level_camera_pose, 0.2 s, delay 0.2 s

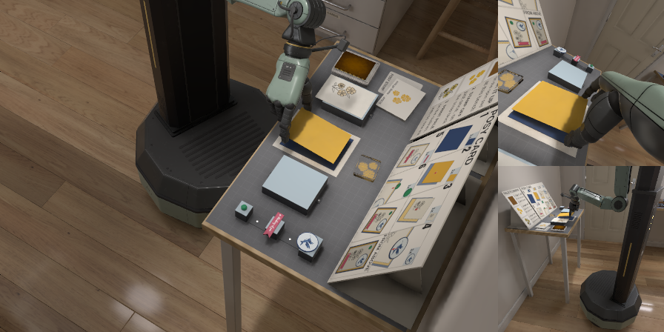R 120 1213 921, 15 98 -14, -53 -4 -85, 64, tips 20 0 149, 19 110 150, 8 54 76, -13 51 67. Base. Camera 2079, 0 84 55, 100 -1 0
R530803480515598486447496415064t500500500i500500500m500500500r500500500 B500500500

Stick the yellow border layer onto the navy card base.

R530805481515598487447497415048t500510501i500490501m500499501r500499501
